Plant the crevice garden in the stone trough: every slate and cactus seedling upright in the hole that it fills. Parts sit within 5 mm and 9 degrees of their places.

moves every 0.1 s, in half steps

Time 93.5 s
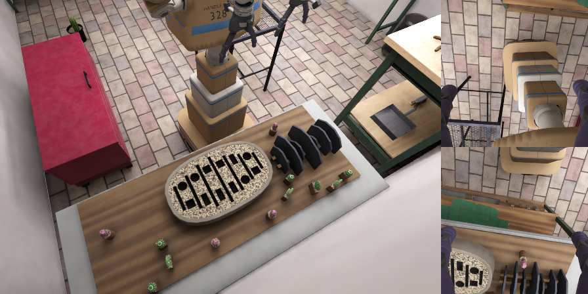C562 R518641421500600500582500557126t500426646i500574647e462564418 L572642460500600500418500443126t500575646i500426647e596564511

R498498501 L499498503
R499504503e508516490 L498504501e504512492
R499518503e514544474 L498518501e512534485
R498534501e518570466 L498534501e517554482
R498544501e516572470 L498544501e518564481
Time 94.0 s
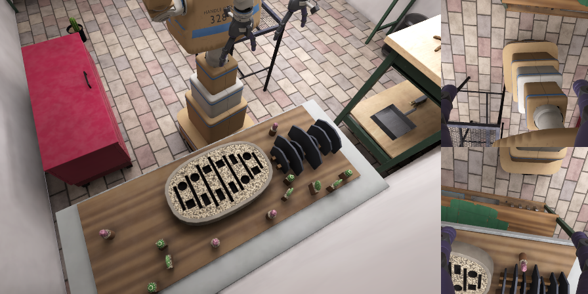C562 R519647421500600500582500557126t500426646i500574647e464572413 L572648459500600500418500443126t500575646i500426647e598571509

R497550502e511562481 L498550504e519568478
R498544504e506548494 L498542504e515562483
R498534504e503540501 L498534504e507552488
R498522504e502532506 L498522504e498540494
Le496518498
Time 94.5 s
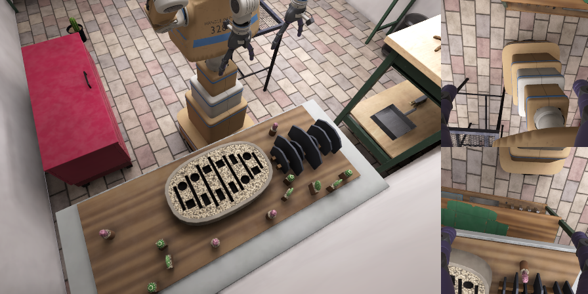C562 R518657421500600500582500557126t500426646i500574647e465585411 L572657460500600500418500443126t500575646i500426647e601586505

hold
L498498501
hold
hold
B501499500
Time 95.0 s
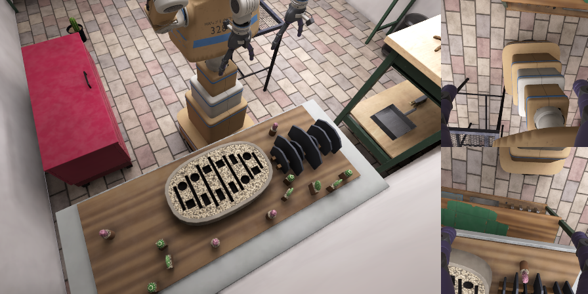C562 R518657421500600500582500557126t500426646i500574647e465585412 L572657460500600500418500443126t500575646i500426647e601586505

B504494498
B508485496
B514475494
B519466492
B523458490
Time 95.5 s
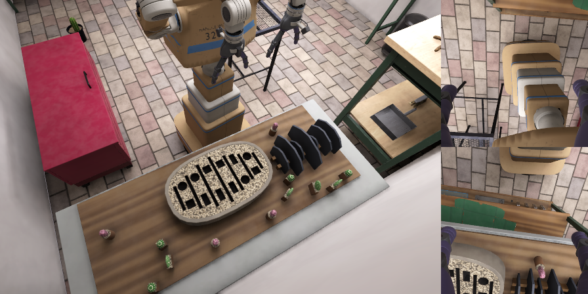C562 R510657408500600500583500555126t500426646i500574647e458585401 L565657445500600500417500445126t500575646i500426647e595586492

B527452488
B530447487
B532444486
B532443485
B533441485
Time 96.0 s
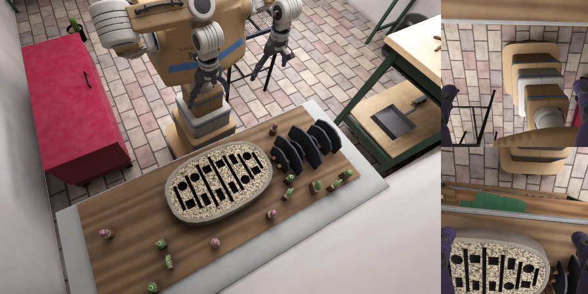C562 R490657377500600500586500551126t500426646i500574647e439585375 L547657412500600500414500449126t500575646i500426647e580586459

B531443486
B529447487
B526453488
B523459490
B519467492
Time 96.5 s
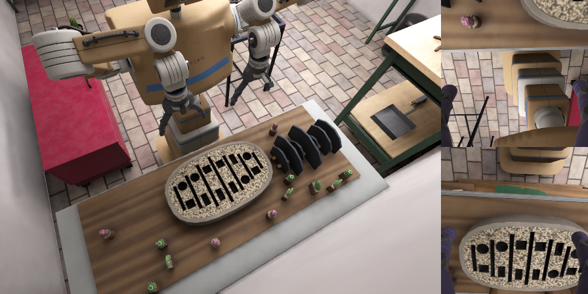C562 R471657351500600500588500547126t500426646i500574647e418585350 L529657383500600500412500453126t500575646i500426647e564586428

B514477494
B508486496
hold
hold
hold
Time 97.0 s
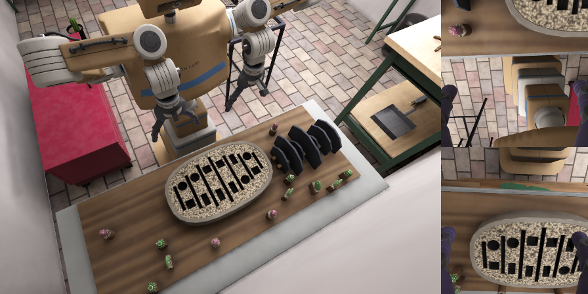C562 R467656347500600500589500546126t500426646i500574647e413585344 L526657378500600500411500454126t500575646i500426647e560586420

hold
hold
hold
hold
R481508482504480502500t500502500i500498500e486496500 L528498505e509492518
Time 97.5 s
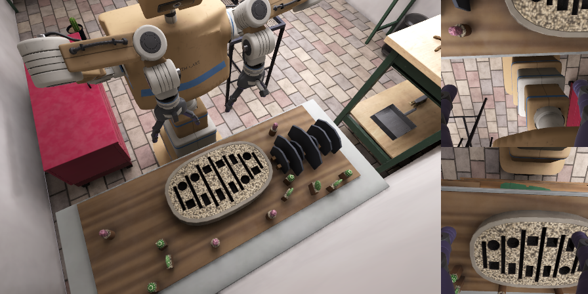C562 R467657346499600500588500548126t500426646i500574647e413585344 L526657378500600500411500454126t500575646i500426647e559586420

R464518457506458506500t500512500i500488500e472490504 L559498506e517484539
R453522445507442507500e475484512 L582498508e519482550
R450524440508432509500t500510499i500490499e487484513 L596498510e517480554
R451522441508430509500t500507499i500490499e503492508 L593496513e512484543
R453522445507428510500t500506500i500489500 L583496509e512494528
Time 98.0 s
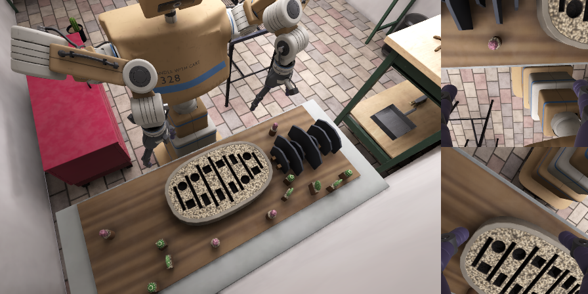C562 R454664330490599506547499588099t500441646i500557646e408582346 L549657380499600500411499454126t500575646i500426647e564581432

R457520450503428512500t500505500i500488500 L558498504
R458520451502428513500t500506500i500488500 L537498504
R458520451499426513500t500507500i500488500 L518498505
R460520455497428514500t500508500i500488500
R459520457496428515500t500508500i500488500e507508493
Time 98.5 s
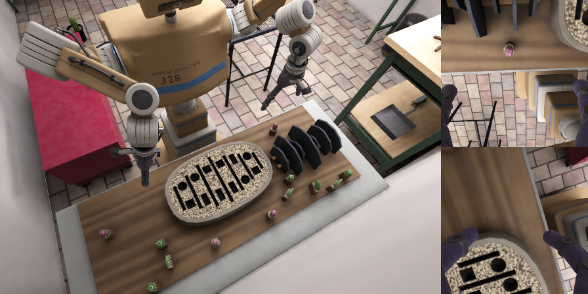C562 R443670316476597496481500598070t500452646i500539647e413582347 L557657380499600500411500454126t500575646i500426647e567582435

R459518457494430513500t500508500i500490500e493512486 L498496501
R461518456493430512500t500508500i500495500e479512483
R459520457492428510500t500509500i500496500e469510482
R459520457491428511500t500511500e457510483 L497498502
R458518458489428509500t500505499i500489498e444518477
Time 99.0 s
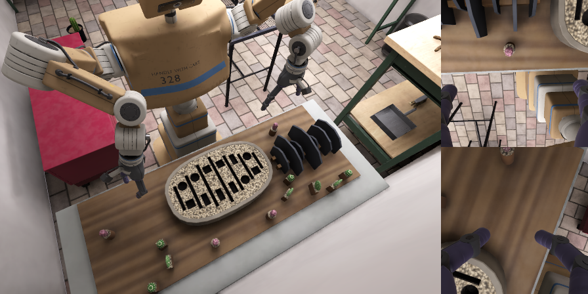C562 R432676304477593473424500565048t500466646i500530647e405584343 L557657380500600500411500454126t500575646i500426647e566582435

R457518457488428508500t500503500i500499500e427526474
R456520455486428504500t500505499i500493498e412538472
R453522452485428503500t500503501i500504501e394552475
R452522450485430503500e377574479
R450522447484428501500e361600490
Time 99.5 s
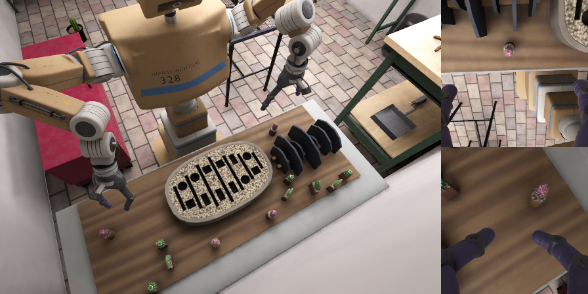C562 R420682290498588453400501504042t500470646i500528647e378596337 L557657380500600500411500454126t500575646i500426647e566582435

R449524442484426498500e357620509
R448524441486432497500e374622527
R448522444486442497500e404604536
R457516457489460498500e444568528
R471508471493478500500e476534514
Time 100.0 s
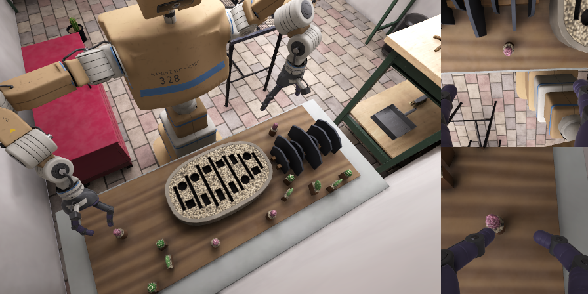C562 R409688276524583450409501457043t500470646i500529647e349623343 L556657380500600500411500454126t500575646i500426647e566582435

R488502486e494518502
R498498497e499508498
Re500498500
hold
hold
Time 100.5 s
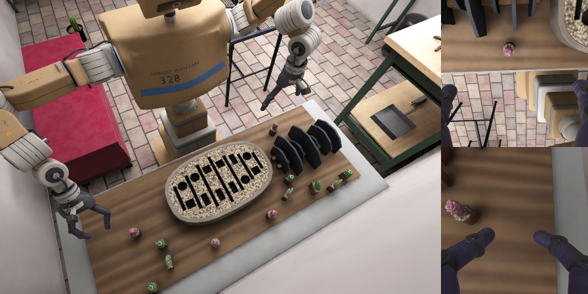C562 R407689274526583450411500454043t500470646i500529647e348625344 L556657380500600500411500454126t500575646i500426647e566582435

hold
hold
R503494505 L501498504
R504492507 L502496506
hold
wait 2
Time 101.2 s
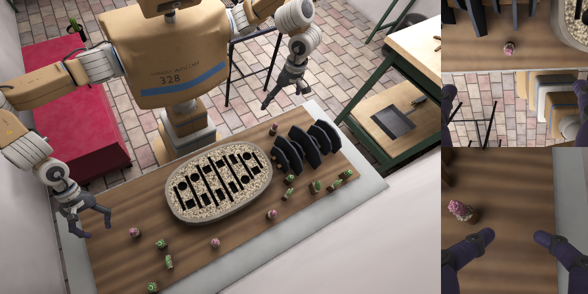C562 R408688274525583450411500454043t500470646i500529647e348625344 L557657380500600500411500454126t500575646i500426647e566582435

R524494503
R548490504
R568488505
R579488507502500499500
R574490506
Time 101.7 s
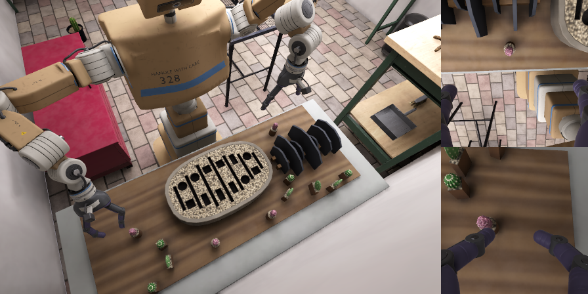C562 R421686275526583450411500454043t500470646i500529647e357620337 L557657380500600500411500454126t500575646i500426647e566582435

R562496507
R539504505
R522512504
R508508502
hold
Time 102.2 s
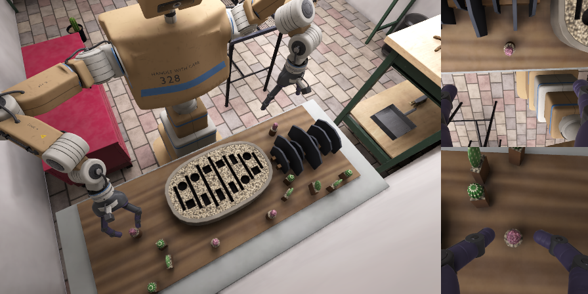C562 R431688275526583451411500454043t500470646i500529647e365619333 L557657380500600500411500454126t500575646i500426647e566582435

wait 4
R499496503
hold
R499496503
hold
hold
R499520503
R501544504498500501500
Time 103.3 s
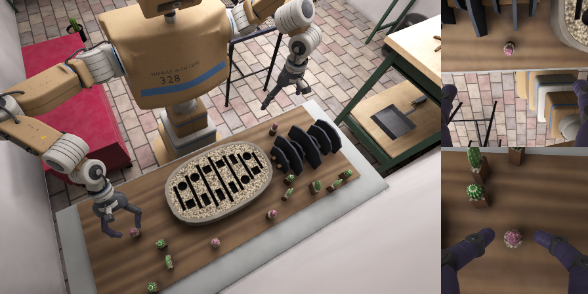C562 R431690275526583451411500454043t500470646i500529647e365619332 L557657380500600500411500454126t500575646i500426647e566581435

R501554504
R499554503e509518492
R499542503
R501524502
hold
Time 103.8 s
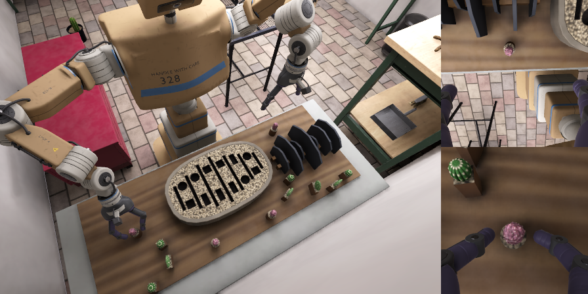C562 R431703275525583450411500454043t500470646i500529647e366624331 L557657380500600500411500454126t500575646i500426647e566582435

R501500504
hold
hold
Rt500506500i500495500
hold
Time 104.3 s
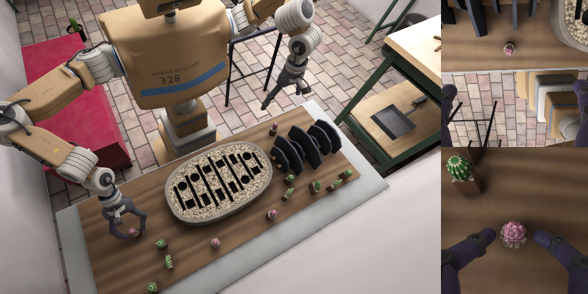C562 R431703275526583450411500454038t500473646i500527647e366624331 L557657380500600500411500454126t500575646i500426647e566582435

Rt500506500i500495500
Rt500506500i500495500
Rt500506500i500495500
Rt500506500i500495500
Rt500502499i500497499
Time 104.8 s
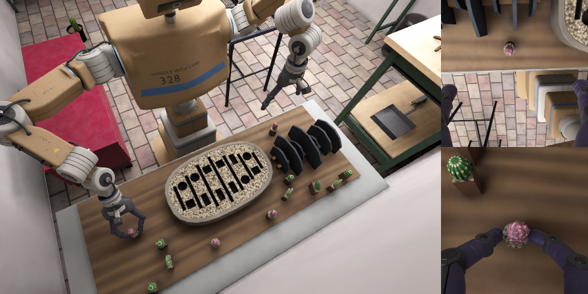C562 R431703275526583450411500454026t500480647i500523647e366624331 L557657380500600500411500454126t500575646i500426647e566582435

Rt500503498i500494498
R499492503t500503498
R501468504t500505499i500494499
R506442508i500494499
R525428527
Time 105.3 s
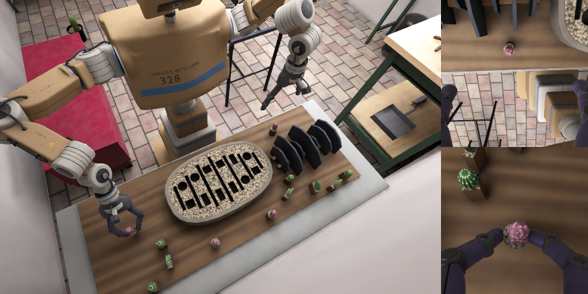C562 R432695276526583450411500454024t500481646i500522647e365622331 L557657380500600500411500454126t500575646i500426647e566582435

R545428549
R562448567
R570468576
R574480578e579458485
R575484580e589456489
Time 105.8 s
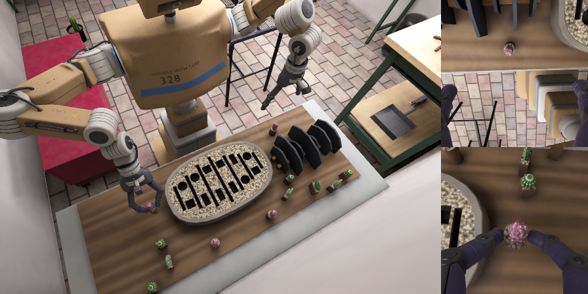C562 R449685294526583450411500454024t500481646i500521647e379611329 L557657380500600500411500454126t500575646i500426647e566582435

R573486581e595462494
R573488581e602466501
R565492572e596466510
R553498561e584464518
R536508543e563478515
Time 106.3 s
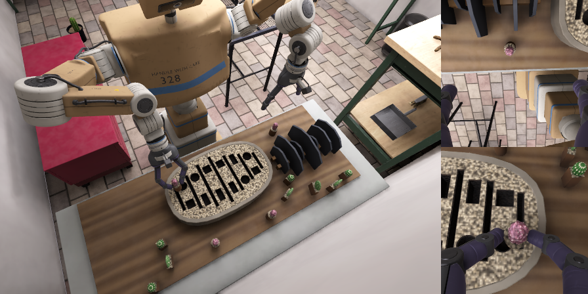C562 R467684312526583450411499454023t500481646i500521647e404600331 L557657380500600500411500454126t500575646i500426647e566582435

R520514523
R507510510
hold
hold
hold
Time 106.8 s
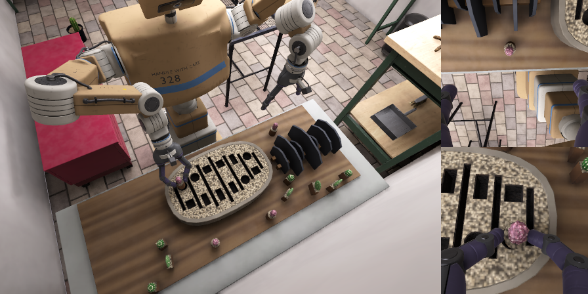C562 R468686314526583450411500454023t500481646i500521647e409600332 L557657380500600500411500454126t500575646i500426647e566582435

hold
hold
R498498501
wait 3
R502500503496500508500
R506502506493500514500
R506506506495500511500
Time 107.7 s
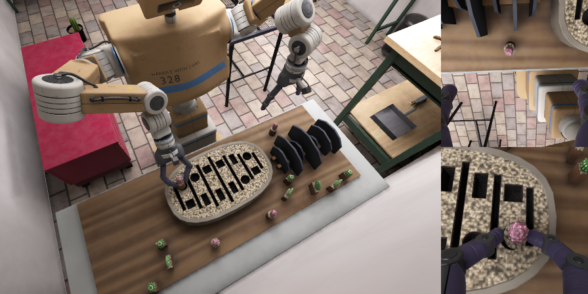C562 R469687314521583448411494454023t500481646i500521647e414599333 L557657380500600500411500454126t500575646i500426647e566582435

R501514504
R497522502
R498526501
R498524501
R497520502
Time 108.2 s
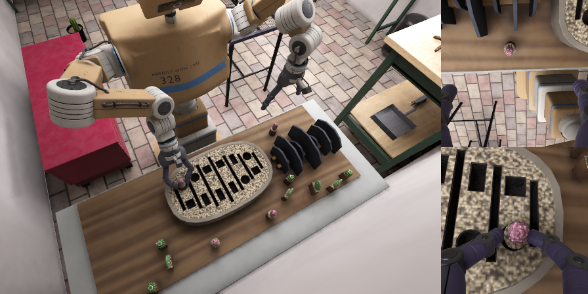C562 R469693314520583448412492454023t500481646i500521647e418603332 L557657380500600500411500454126t500575646i500426647e566582435

R497510502
R499502503
hold
hold
Rt500502499
Rt500501500i500499500
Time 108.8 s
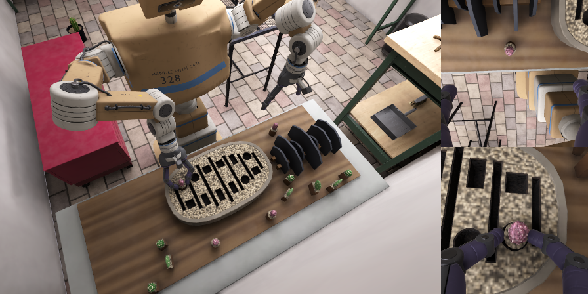C562 R469694314520583448412492454023t500481646i500521647e418605331 L557657380500600500411500454126t500575646i500426647e566582435

Rt500499500i500501500
Rt500497500i500503500
Rt500495500i500505500
R498496501t500494500i500505500
Ri500502500
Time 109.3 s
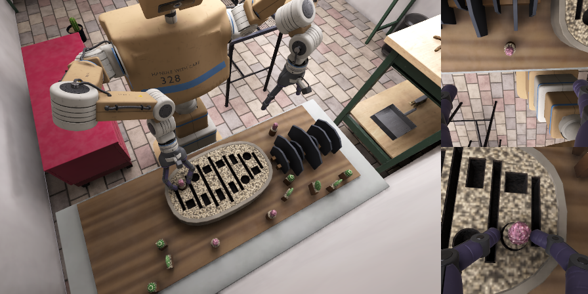C562 R469695314520583448412492454033t500476646i500525647e418605331 L557657380500600500411500454126t500575646i500426647e566582435

hold
R498494501
R498472501
R497446499
R496430479500502500500
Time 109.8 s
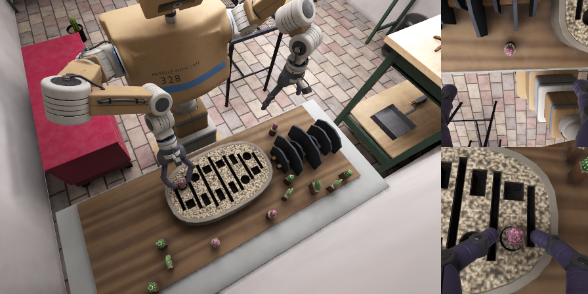C562 R469689314520583447412492454036t500474646i500526647e416601332 L557657380500600500411500454126t500575646i500426647e566582435

R493428454501504497500
R489454426501508497500e455492497
R488486410501510497500
R488504400501512497500
R486514401499512496500
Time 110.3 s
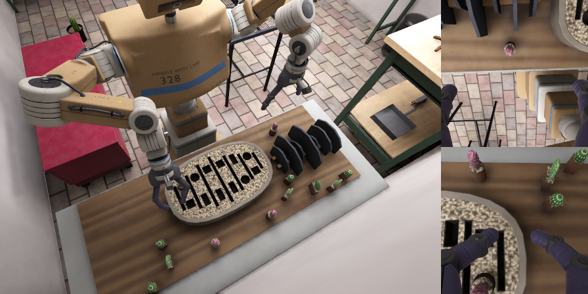C562 R467681291517583447408495462036t500474646i500526647e405601331 L557657380500600500411500454126t500575646i500426647e566582435

R486518401499514496500
R488520402499514496500
R488520402499512496500
R486518404499512496500
R488516414499510496500
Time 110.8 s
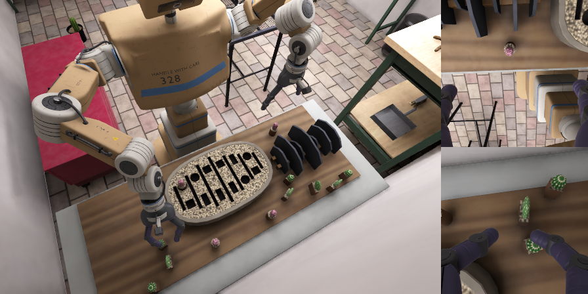C562 R463686264514583447404499473036t500474646i500526647e407610327 L557657380500600500411500454126t500575646i500426647e566582435

R491512429498506497500
R493510447e523534492
R497506466497502499500
R497502485
hold
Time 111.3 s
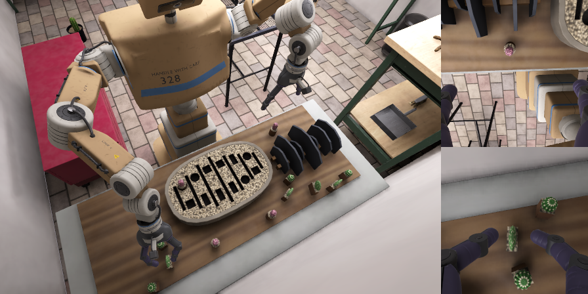C562 R462688253513583446403500475036t500474646i500526647e411616325 L557657380500600500411500454126t500575646i500426647e566581435

R499498503
hold
R499502503t500501500i500498500
R501520504t500504499i500493498
R501542504502500499500t500503500i500496500
R501556504t500504499i500495499
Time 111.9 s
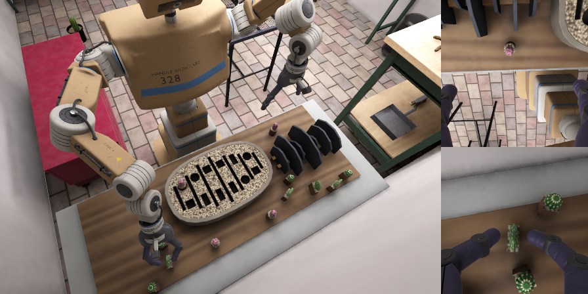C562 R462693253514583446403500476028t500477646i500521646e411619324 L557657380500600500411500454126t500575646i500426647e566581435

R499556503t500499500i500501500
R499542503t500500501i500501500
R498522504t500500501
R498508504
hold
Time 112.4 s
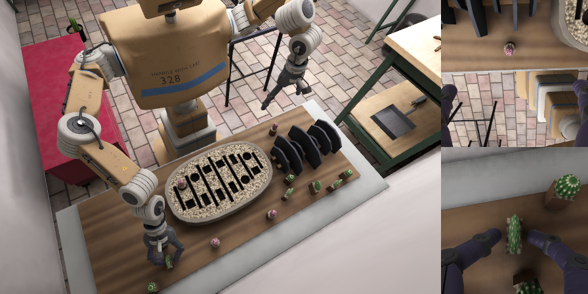C562 R462703253514583446403500475028t500478646i500522646e412625323 L557657380500600500411500454126t500575646i500426647e566581435

hold
hold
Rt500506499i500496500
hold
Rt500506500i500496500
Rt500504500i500496500
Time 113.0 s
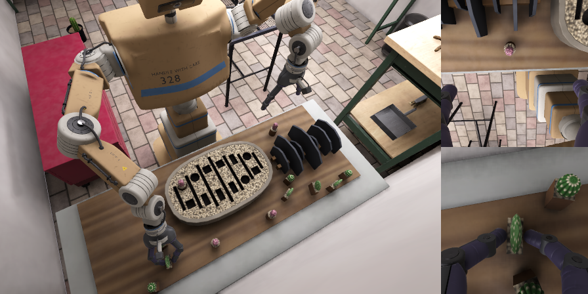C562 R462703253514583446403500475018t500483646i500518646e412625323 L557657380500600500411500454126t500575646i500426647e566581435

Rt500504500i500496500
Ri500495500
Rt500503499i500496499
Ri500496498
R499484503t500505499i500494498
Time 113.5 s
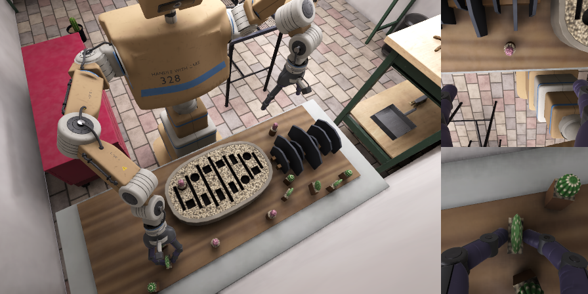C562 R462703253514583446403500475014t500486646i500516647e412625323 L557657380500600500411500454126t500575646i500426647e566581435

R499460503
R503434512
R513418527500498500500
R525424548500494500500
R536448568500492500500
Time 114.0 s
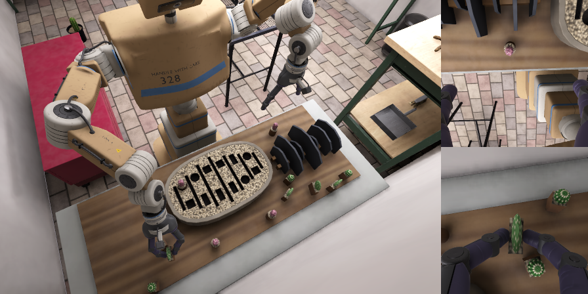C562 R466686260516583446404500472012t500487646i500516647e410615325 L557657380500600500411500454126t500575646i500426647e566581435

R543468582500490500500
R546484587500488500500
R546492587501486502500
R547496589501486502500
R549494588500486500500
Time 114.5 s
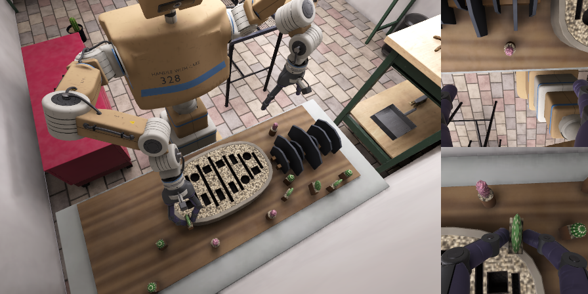C562 R480683284522583448408500461012t500487646i500516647e413609328 L557657380500600500411500454126t500575646i500426647e566581435

R547496584502488499500
R543498579502490499500
R538502571501492502500
R527508554501494502500
R515516533
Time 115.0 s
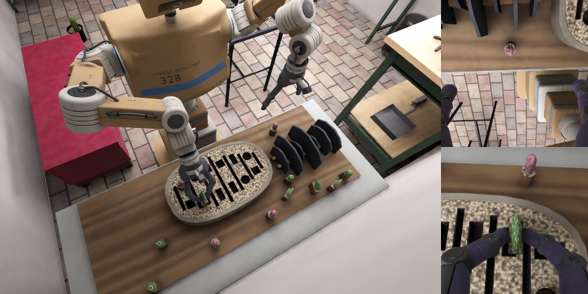C562 R489684300525583450411500454012t500487646i500516647e422607331 L557657380500600500411500454126t500575646i500426647e566581435

R506514516502498499500
hold
hold
hold
R499506503498500501500
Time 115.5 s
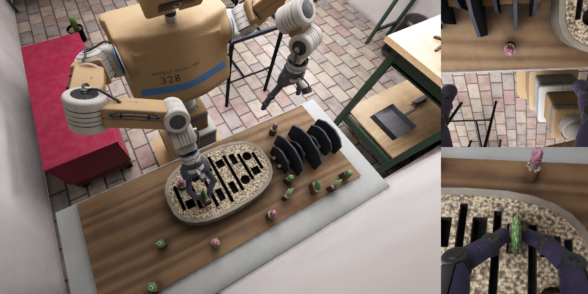C562 R491687302526583451411500454012t500487646i500516647e423609331 L557657380500600500411500454126t500575646i500426647e566582435

R499516503496500505500
R498524501
R498528501
R497524502
R497520502
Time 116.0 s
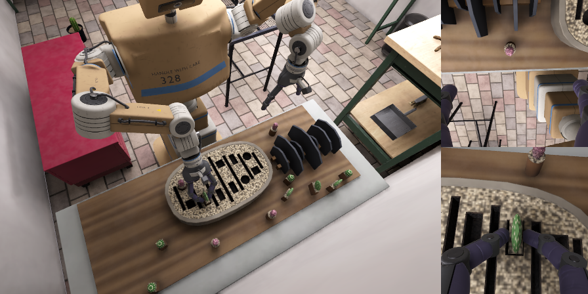C562 R491694302524583450411497454012t500487646i500516647e426612331 L557657380500600500411500454126t500575646i500426647e566582435

R497510502
hold
hold
Rt500502499i500496499
R498498501t500501500i500499500
Rt500499500i500501500
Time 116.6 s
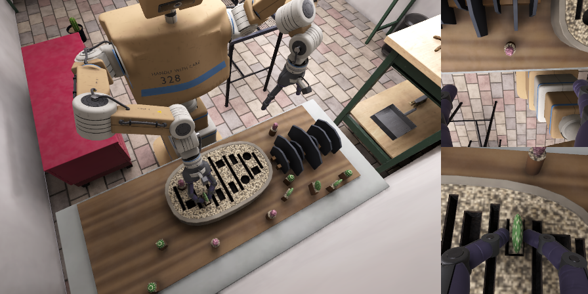C562 R491694302524583449411498454013t500487646i500516647e426613330 L557657380500600500411500454126t500575646i500426647e566581435

Rt500497500i500503500
Rt500494500i500505500
Rt500482500i500514499
Rt500481500i500510500
Rt500485499i500506499
